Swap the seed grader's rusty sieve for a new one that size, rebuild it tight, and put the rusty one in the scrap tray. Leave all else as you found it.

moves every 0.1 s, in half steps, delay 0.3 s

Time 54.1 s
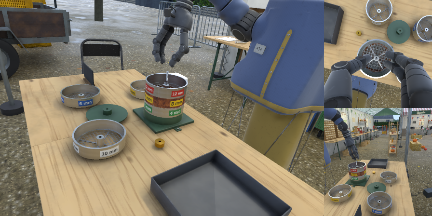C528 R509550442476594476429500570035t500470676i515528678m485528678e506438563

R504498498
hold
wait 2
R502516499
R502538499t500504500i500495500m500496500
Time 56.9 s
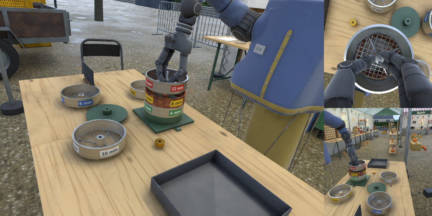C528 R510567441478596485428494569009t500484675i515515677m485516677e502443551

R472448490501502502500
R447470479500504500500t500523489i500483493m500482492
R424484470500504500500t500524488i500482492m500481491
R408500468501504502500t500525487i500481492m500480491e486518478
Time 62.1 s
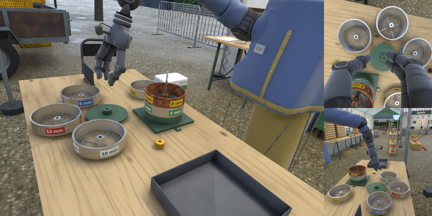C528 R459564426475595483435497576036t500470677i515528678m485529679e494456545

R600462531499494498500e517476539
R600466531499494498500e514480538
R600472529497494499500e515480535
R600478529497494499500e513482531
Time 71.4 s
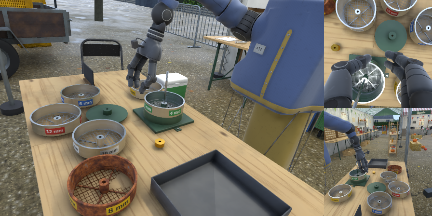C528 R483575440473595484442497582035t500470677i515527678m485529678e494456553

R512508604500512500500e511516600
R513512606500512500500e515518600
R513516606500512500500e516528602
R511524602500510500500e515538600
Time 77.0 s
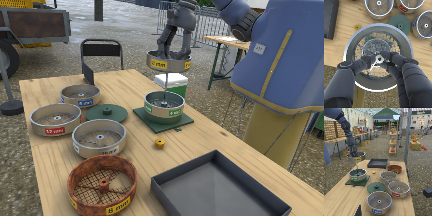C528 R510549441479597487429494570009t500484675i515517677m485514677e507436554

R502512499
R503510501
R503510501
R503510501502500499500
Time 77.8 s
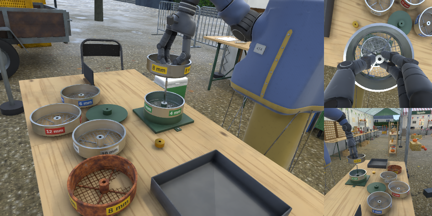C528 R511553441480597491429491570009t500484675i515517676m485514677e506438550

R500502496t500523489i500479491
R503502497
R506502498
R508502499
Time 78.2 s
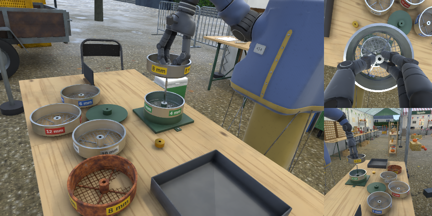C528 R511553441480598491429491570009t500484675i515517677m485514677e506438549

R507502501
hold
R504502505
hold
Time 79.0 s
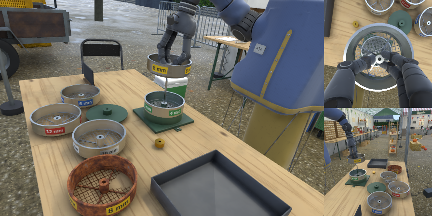C528 R511553441480598491429491569009t500484675i515517676m485514677e506438550

hold
R501504497
R504506498
R504510498
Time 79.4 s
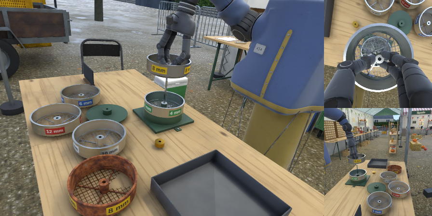C528 R511553441480598491429492570009t500484675i515517677m485514677e506438550

hold
hold
R501506497
R498502496
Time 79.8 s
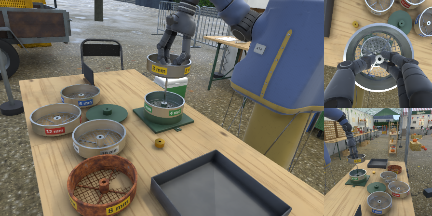C528 R511553441480598491429491570009t500484675i515517676m485514677e506438549

R500502496
R503502497
R507502497
R508502499
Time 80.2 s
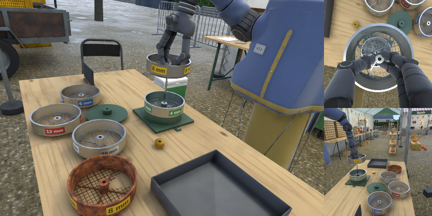C528 R510553440480598491429491570009t500484675i515517677m485514677e506438549

R509502500
hold
R508502503
R507502506
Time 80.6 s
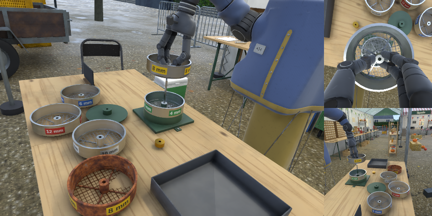C528 R511553440480598491429491570009t500484675i515517677m485514677e506438549

R505502507
R502502506
R499502503
R497502503e498502505
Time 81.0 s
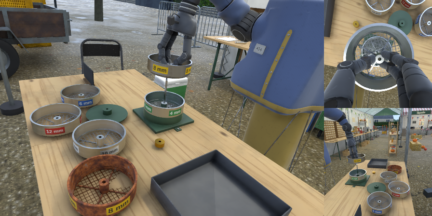C528 R512553441480597491429491569009t500484675i515517676m485514677e506438549

R496502502
R496502500
R498498496
R500496496t500522489i500479489m500482491
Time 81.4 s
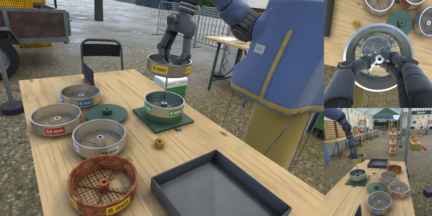C528 R511553441480598491429492569009t500484675i515517677m485514677e506438550

R501496493
hold
R502500495
R506502498
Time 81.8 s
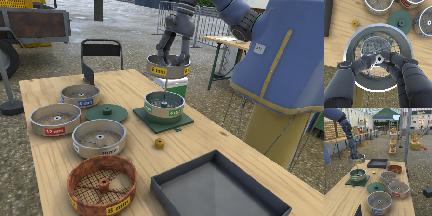C528 R510554441480598491429492570009t500484675i515516676m485514677e506438550

R506502498
hold
hold
hold
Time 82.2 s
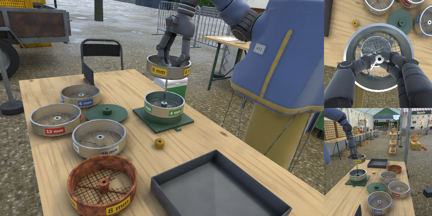C528 R511554441480598492429492570009t500484675i515516676m485514677e506438549

R503510497
R505524496
R505528496
R503524497
R505522496
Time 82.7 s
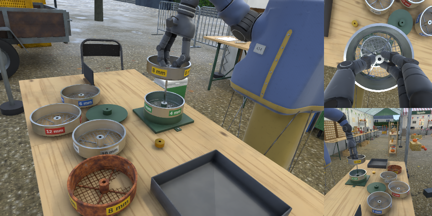C528 R511556441480598491429491570009t500484675i515517676m485514677e505439549

R505520496
R505512496
hold
hold
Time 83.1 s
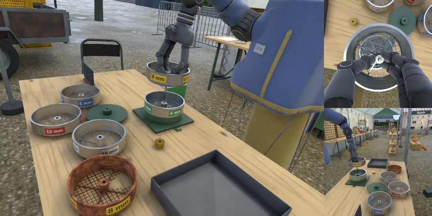C528 R511562441480598491429491570009t500484675i515517676m485514677e503442547

R502504495
R500502496t500521491i500478491m500480492
R501502493e500502500
R503502492
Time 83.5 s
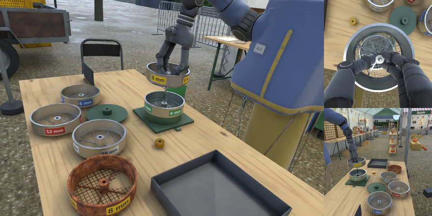C528 R511562441480598491429491570009t500485674i515517676m485514676e503443547

R506502493
hold
R507502495
R506502498
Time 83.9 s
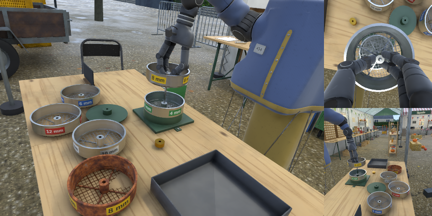C528 R511562441480598492429491570009t500485675i515517676m485515677e503442547

R506502499
R504502500
hold
R502502499
hold
R501502497
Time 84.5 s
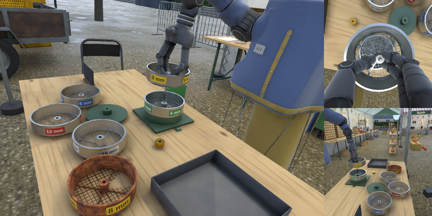C528 R511562441480598491429492570009t500485675i515517676m485514677e503442547

R500502496
R499504494
R502506495
R505508496
hold
R503508497
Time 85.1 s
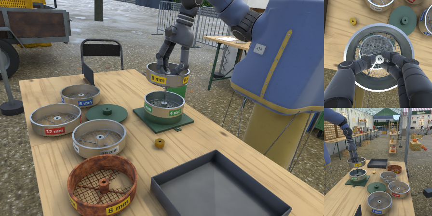C528 R511562441480598491429492570009t500485675i515517676m485514677e503442547

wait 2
R503506497
R502502495
hold
R504502494
R505502496
hold
R506502498
R504502498
hold
R501502497
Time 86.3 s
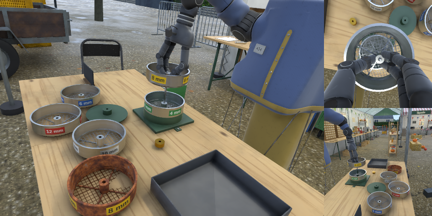C528 R511562441480598491429491570009t500485675i515517676m485514677e503442547

hold
R502502495
R502506495
R503508497
hold
R503508497
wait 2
R500506496
R499502494
hold
R502502490
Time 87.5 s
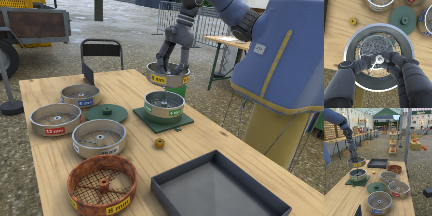C528 R511562441480598491429491570009t500485675i515517676m485514677e503442547

R505502491
hold
R506502493
R508502494
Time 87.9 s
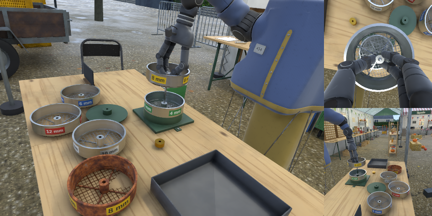C528 R511562441480598492429491570009t500485675i515517676m485515677e503442547

R509502496
R508502499t500520490i500477489m500479490
R506502499
R507502501
R504502500
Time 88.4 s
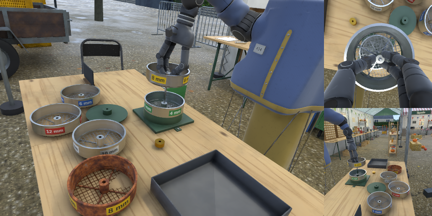C528 R511562441480598492429491570009t500485675i515517676m485515677e503442547

R503502501
R502498499
R499496498
R498496496
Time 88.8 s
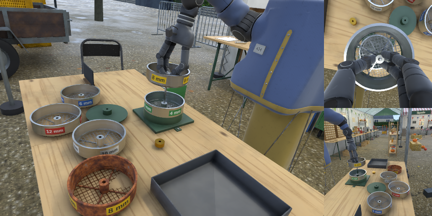C528 R511562441480598491429491570009t500484675i515517676m485514677e503443547

hold
R499496494
R501496493
R504498494
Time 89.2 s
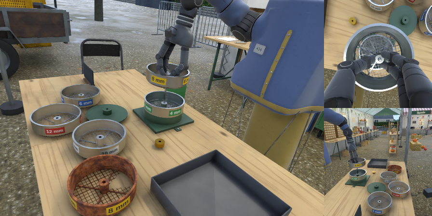C528 R511563441480598491429492569009t500484675i515516676m485514677e502443548

R505502496
hold
R505498496
hold
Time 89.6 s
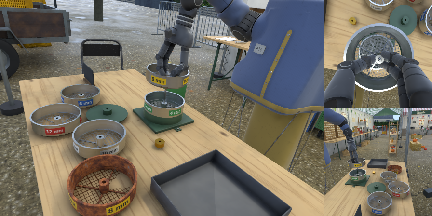C528 R511563441480598492429492570009t500484675i515516676m485514677e502443547

hold
R505516496e493508494
R505538496e486520488
R505556496e479534483
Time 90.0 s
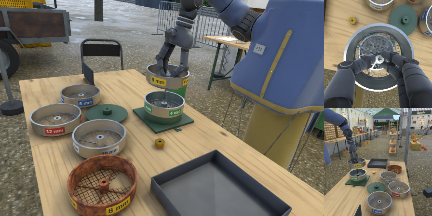C528 R511564441480598492429492570009t500484675i515517676m485514677e502443547

R505566496e477540482
R505560496
R505546496
R505532496
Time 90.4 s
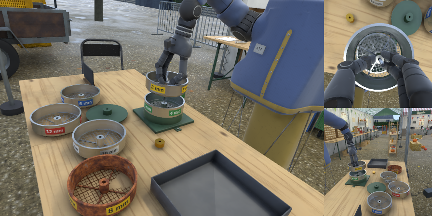C528 R511573441480598492429491570009t500484675i515517676m485514677e500447544

R505526496t500516493i500483493m500485493
R505516496t500505498i500494498m500495498
Rt500499500i500501500m500501500
Rt500497500i500501500m500502500
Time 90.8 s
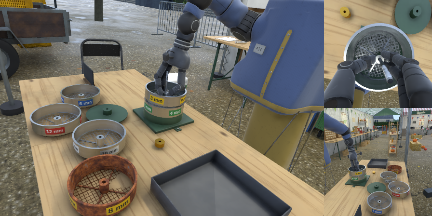C528 R511583441480598491429491570009t500484675i515517676m485514677e497453541

Rt500496500i500502500m500502500
Rt500495500i500502499m500503500
Rt500491501i500509500m500510500
Rt500491501i500511501m500512500
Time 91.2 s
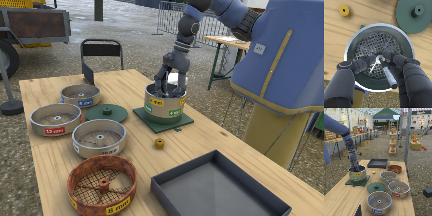C528 R511584441480598491429492569014t500482675i515520677m485517677e496454540

R502498499m500511501
Ri500501501m500503501
R502480499t500498501
R502456499m500498500
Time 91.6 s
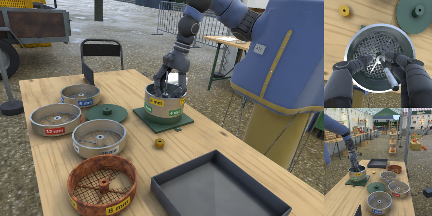C528 R511585440480598491429492569033t500473676i515529677m485528677e496454540

R503430501e521462524
R503414501m500499500e527452527
R504406498e528454529
R501404497e528456529
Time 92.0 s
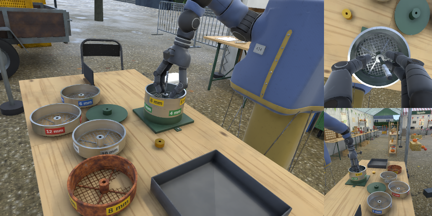C528 R511579441480598491429492569036t500470677i515529678m485529678e497452542

R497412497
R491424495
R471446489498502501500
R444472481496504502500
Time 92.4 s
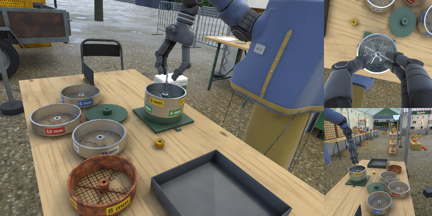C528 R511559441480597491429492570036t500470677i515529678m485528678e504441548

R422494475497506503500e490514498
R409510472497506503500e484520489
R404518470495504504500e477530488
R402526470493504505500e475536487
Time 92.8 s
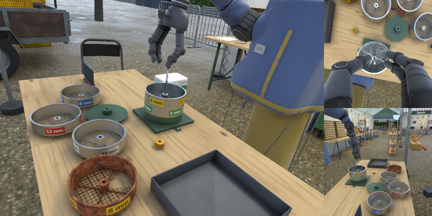C528 R502549438479597489430493571036t500470677i515529678m485528678e506438551

R404530470493506505500e476538484
R406532469493506505500
R406534469493506505500
R407538471493506505500
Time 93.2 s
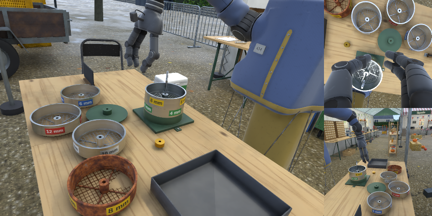C528 R480554432477597488433494574035t500470677i515529678m485528678e502443548

R406538469493504505500
R409540470493504505500e478544470
R409542470493506505500e479544468
R409542470493506505500
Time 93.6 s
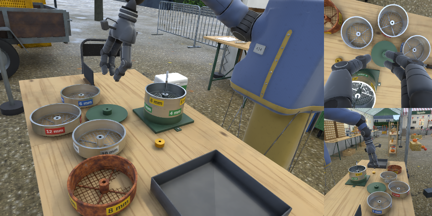C528 R459562425475596485436496577035t500470677i515529678m485528678e497452543

R409546472493506505500
R411548471493504505500
R414550472493504505500
R418550472493506505500
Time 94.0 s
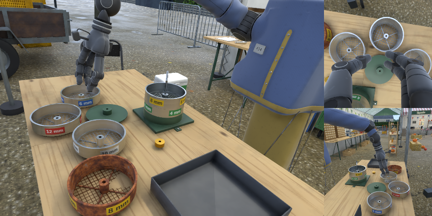C528 R436572418473595482440498580035t500470677i515529678m485528678e492463534

R437546479
R459538485495502504500
R481522491
R496506495
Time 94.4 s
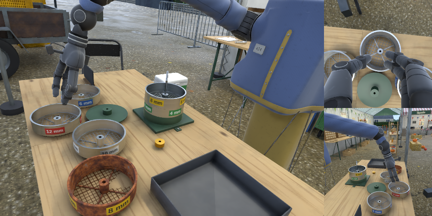C528 R418583413471594480442499582035t500470677i515529678m485528678e488474526

hold
hold
R502498499500502500500
hold
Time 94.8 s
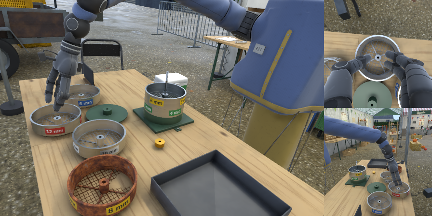C528 R415587412470593479443500582035t500470677i515529678m485528678e488477525

hold
hold
R504516500t500506500i500495500m500495500
R504538500i500490500
R502554499t500506500m500495500
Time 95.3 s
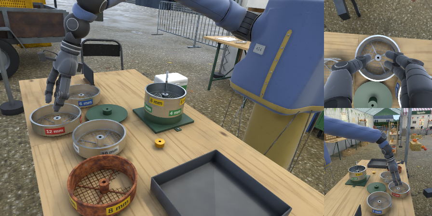C528 R415587412470593479443500582035t500470677i515529678m485528678e487477525

R502554499t500506500i500496500m500495500
R503548501i500497500m500495500
R503538501t500503499m500498500
R504518500t500507497i500494498m500495498
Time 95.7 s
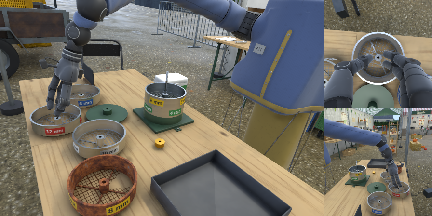C528 R415594412470593479443500582024t500476677i515521678m485524678e486482525

R504504500t500501500i500499500m500499500
Rm500499500e501502493
Rt500502499i500498500m500499500
Rt500512495i500491497m500493498
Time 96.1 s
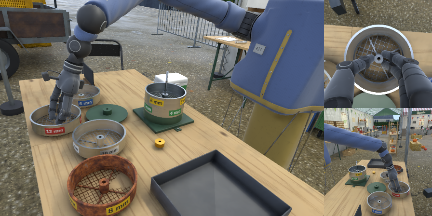C528 R415603412470593479443500582016t500481676i515518678m485520678e485486524

Rt500522489i500483493m500485494
Rt500527487i500479491m500480492
Rt500526487
R502496499m500480492
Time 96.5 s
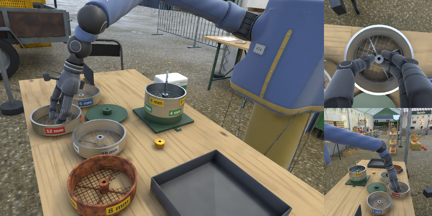C528 R415603412470593479443500582013t500482676i515517678m485518677e485486524

hold
hold
R502474499
R506450499500498500500
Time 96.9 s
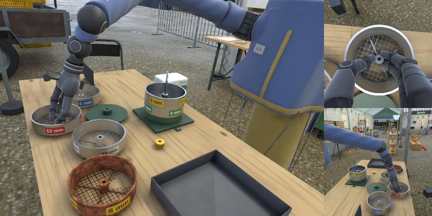C528 R415603412470593480443500582010t500484675i515515677m485517677e485485523

R516420502500496500500
R527402508503496501500
R542398512503496501500
R557406515504496498500
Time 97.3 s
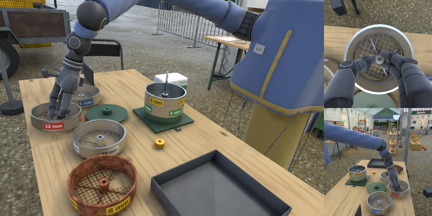C528 R415598412470593479443500582009t500485675i515515677m485517677e486483524

R567416519504494498500
R574422520504494498500
R582430523504496498500
R587436525504496498500e520452531
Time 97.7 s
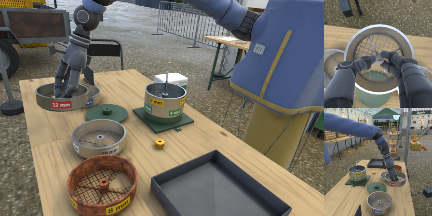C528 R424578415470593480440498580009t500485675i515515677m485517677e490470530

R594442525506496498500e522454530
R596448526506494498500e519460529
R597456528e518464531
R597458528504496498500
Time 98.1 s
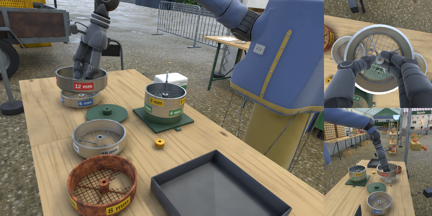C528 R440564420471594480437497578009t500485675i515515677m485517677e494458539

R599462527506494498500t500524488i500480491m500479491
R602466530505494496500
R604470529503496497500e517472525
R604474529504496498500e519472520
